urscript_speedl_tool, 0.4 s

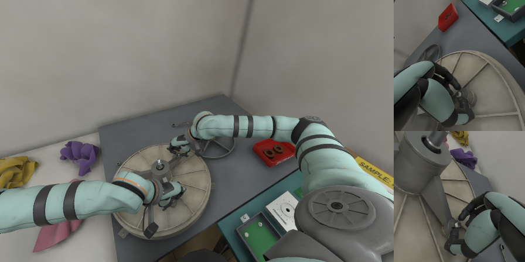R -51 493 387, 0 100 0, -96 0 28, 11, tips 15 23 91, 15 56 91, 6 37 62. L -52 494 202, 0 100 -1, -73 -1 -69, 10, tips 14 -23 90, 15 -55 92, 5 -37 61. Base. Head -30 38. Camera 560, 3 68 73, 100 -4 0

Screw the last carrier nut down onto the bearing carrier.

speedl(in_tool([0.000, 0.001, 0.000, 0.00, 0.00, 0.00]), a=5) # right
rq_move(220) # right
set_thumb([0.000, 0.000, 0.000]) # right
set_index([0.000, 0.000, 0.000]) # right
set_middle([0.000, 0.000, 0.000]) # right
speedl(in_tool([-0.002, 0.005, -0.002, 0.00, 0.01, -1.96]), a=5) # left
rq_move(248) # left
set_thumb([0.000, -0.011, -0.001]) # left
set_index([0.000, 0.017, 0.000]) # left
set_middle([0.000, 0.000, 0.003]) # left
set_base([0.000, 0.000, 0.000])
set_head([0.00, 0.00])
